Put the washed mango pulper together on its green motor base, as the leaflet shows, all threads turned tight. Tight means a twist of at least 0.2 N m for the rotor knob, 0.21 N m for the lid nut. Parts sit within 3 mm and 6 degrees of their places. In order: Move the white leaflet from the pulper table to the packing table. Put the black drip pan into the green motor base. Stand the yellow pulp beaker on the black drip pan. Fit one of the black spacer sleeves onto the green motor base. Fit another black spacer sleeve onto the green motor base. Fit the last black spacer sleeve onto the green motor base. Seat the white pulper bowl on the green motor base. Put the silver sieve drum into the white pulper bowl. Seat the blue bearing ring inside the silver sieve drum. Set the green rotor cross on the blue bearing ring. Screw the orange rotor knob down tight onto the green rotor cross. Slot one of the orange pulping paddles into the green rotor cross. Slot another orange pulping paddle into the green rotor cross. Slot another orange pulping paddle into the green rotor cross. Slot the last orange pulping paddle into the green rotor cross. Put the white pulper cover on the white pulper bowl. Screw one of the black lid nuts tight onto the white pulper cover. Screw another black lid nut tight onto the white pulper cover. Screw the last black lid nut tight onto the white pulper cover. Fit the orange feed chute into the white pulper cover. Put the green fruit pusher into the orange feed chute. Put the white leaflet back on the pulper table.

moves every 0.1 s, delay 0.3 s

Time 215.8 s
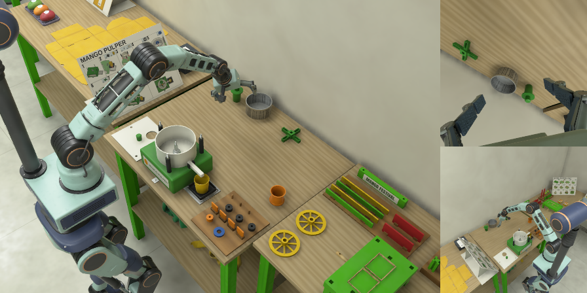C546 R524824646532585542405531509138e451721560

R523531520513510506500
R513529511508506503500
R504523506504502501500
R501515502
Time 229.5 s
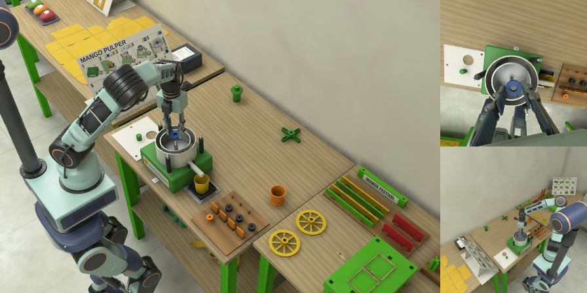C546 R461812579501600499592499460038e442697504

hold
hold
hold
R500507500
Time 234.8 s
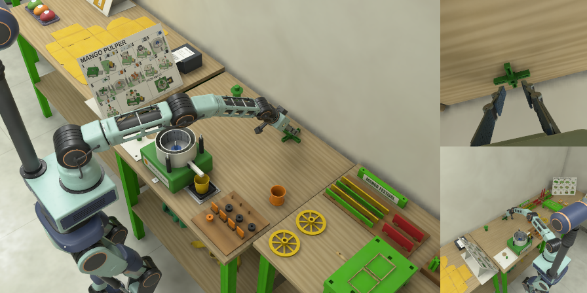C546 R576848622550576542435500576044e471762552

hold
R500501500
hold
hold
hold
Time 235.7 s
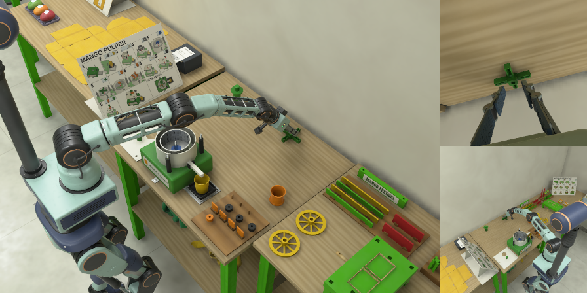C546 R576849622550576541436500577044e471762553

R500500500500500500467
hold
hold
hold
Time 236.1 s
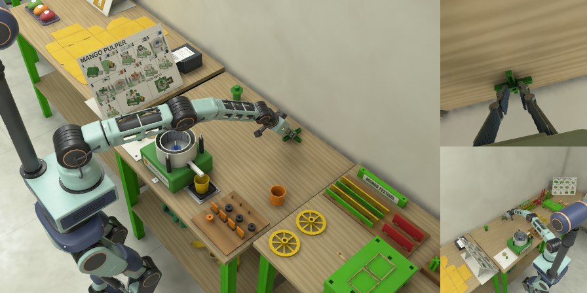C546 R576853622550576542436500577025e471766553

hold
R500489500
R498477499499499500500
R487464494497494501500
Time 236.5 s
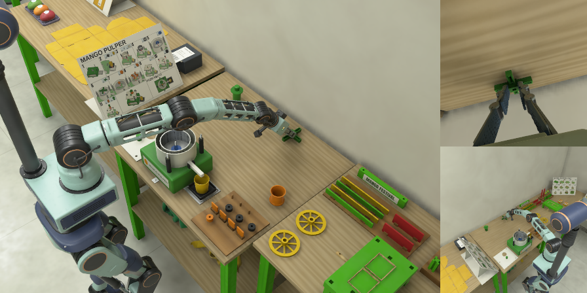C546 R576853622550576542436499577024e471765553

R473460489495489503500
R460462484494485504500
R451470481493481504500e493447466
R447475479493479504500e492454462
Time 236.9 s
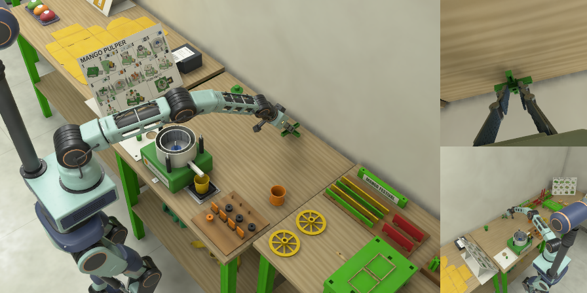C546 R572842620547577543432501573024e471755551

R446477479493478505500e491462463
R444477479494477505500
R445478479496477505500
R445477479498476505500
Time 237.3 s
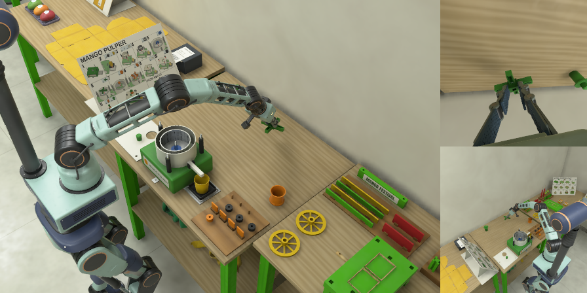C546 R551829612532583545415505552024e467731537

R445477478498476505500
R445478478499477504500
R444478479501477504500e485484465
R444477479502476504500e486488465
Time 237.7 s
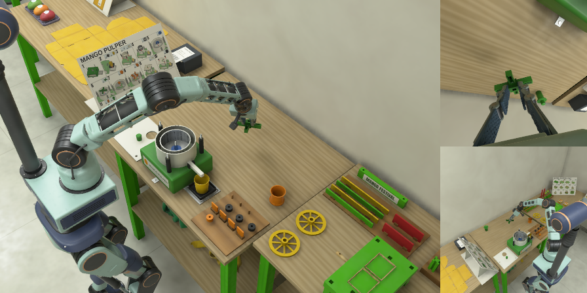C546 R528819603512587547402503520024e462717522

R445477478503476504500e485489467
R445477479504476504500e484490469
R445477479505477504500e483492470
R445478478507477504500e484495470
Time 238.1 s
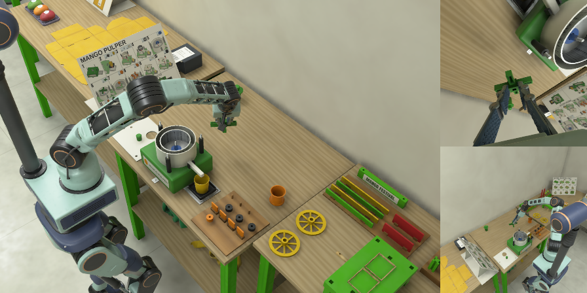C546 R504810593493587548401499487024e454708507

R445482479508477504500e485498470
R448494480508479504500e492504472
R456509483507483504500e500511475
R470522489506488503500
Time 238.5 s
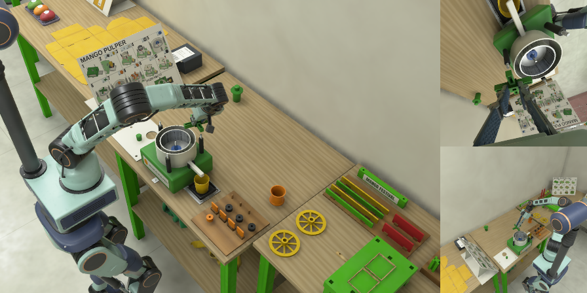C546 R480801584473583549411498455024e446703494

R484529493504493502500
R494526498
R498518500500499500500
R500509500
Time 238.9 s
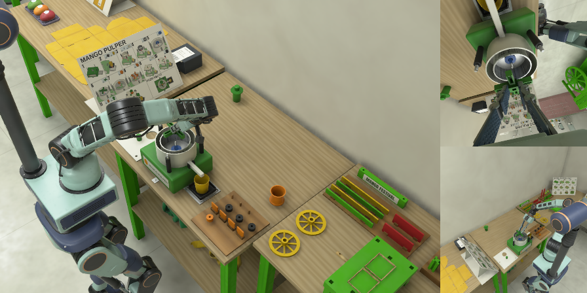C546 R464806577459577549423500436024e445707484

hold
hold
hold
hold
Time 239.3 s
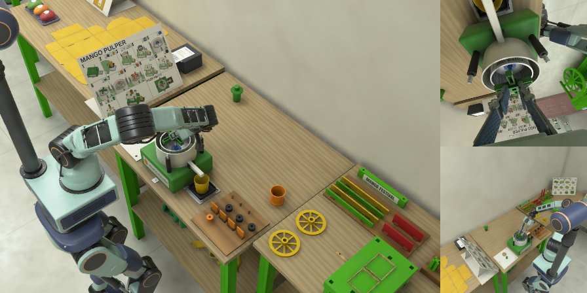C546 R463813577458576549424500435024e449711484

R502506497
R503512496499499500500
R502512497
R501510499
R500512500
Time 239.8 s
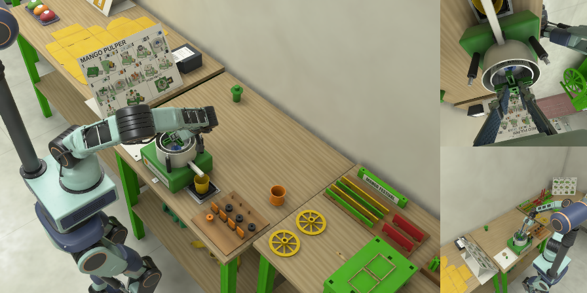C546 R464815576458576549424500435024e449712483

R500514500e507510497
R500515500
R500515499
R500513500
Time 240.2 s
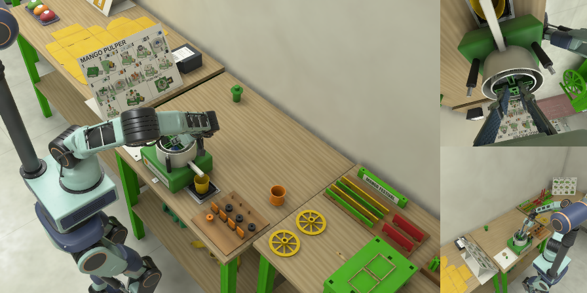C546 R464820576458577548425500434024e452714484

R500510500
R500506500
R500502500
hold
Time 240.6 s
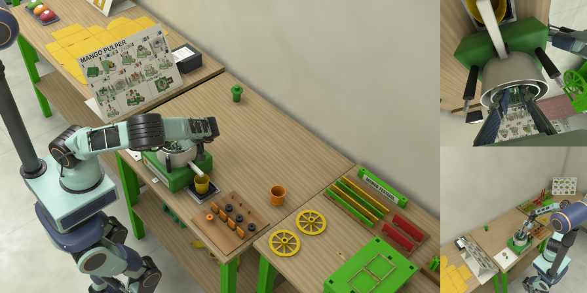C546 R464826576458577548425500434024e455719484

hold
R500502500500500500512
hold
hold
hold
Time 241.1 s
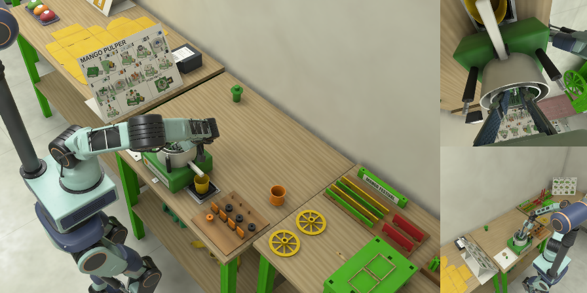C546 R464827576458577548425500434024e456719484

R500493500
R500482500
R502471496500498497500
R506462488501493493500e477477494
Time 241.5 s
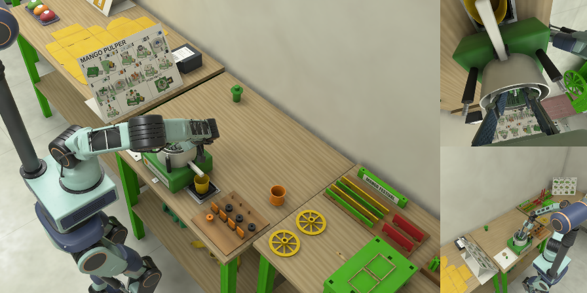C546 R464827576458577548425500434036e456720484

R512467475501485487504e475480489
R519483461502476480500
R524501451502468475500
R527513444500462474500e488501482
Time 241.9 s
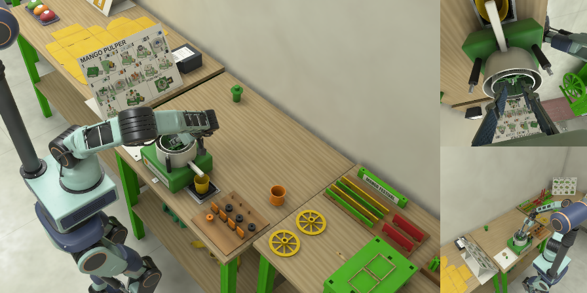C546 R465816573460579547428504431036e449712483

R529520440498458474500e491505482
R529522439496457475500e492506482
R529523440494456477500e494506484
R529525441491456480500e496508486
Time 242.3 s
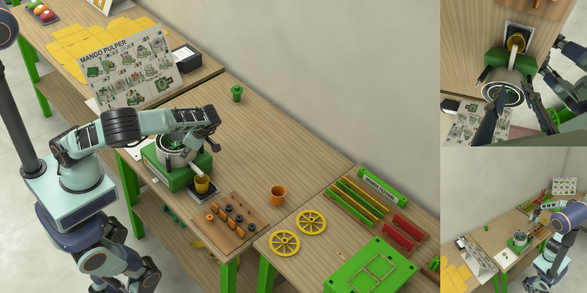C546 R475814554472590533470524408040e441708476

R525531447490461484500
R521539456491467488500
R515543469493476492500
R509543482495486495500e516519497
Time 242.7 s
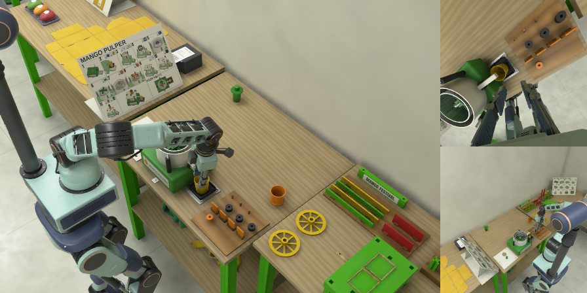C546 R488823528489599513539516409040e438712468

R503535492497493497500
R501526498
R500515500
R500506500
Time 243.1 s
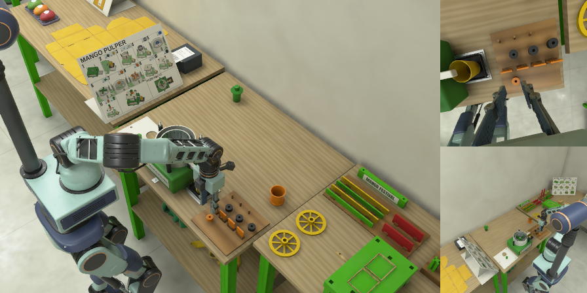C546 R495840514499600501570501429040e443719465

hold
hold
Re501493508
R499501500e503480523
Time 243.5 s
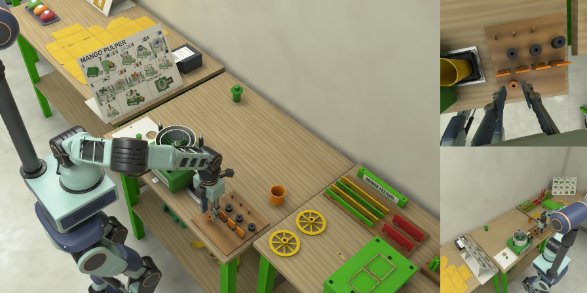C546 R495848513500600500572500430040e446723465

Re504473534
Re503474536
Re503478536
Re503482535
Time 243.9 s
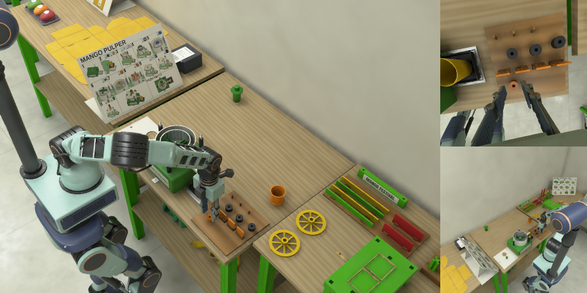C546 R495848513500600500572499430040e447719470

R501499500e502485534
Re502488532
Re502490530
Re502491529
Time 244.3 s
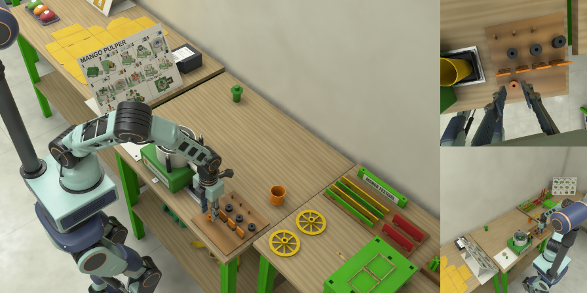C546 R495848513500600500572499430040e448709485

Re502494526
hold
hold
R500500499
